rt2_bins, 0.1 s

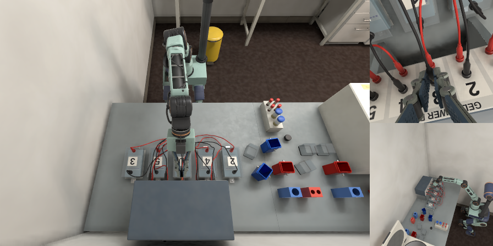R 773 -2 210, 57 0 -82, 0 100 0, 10. Base. Camera 890 13 889, -44 0 -90, 0 100 0

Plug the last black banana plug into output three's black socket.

0 128 128 128 128 128 128 255 128 128 128
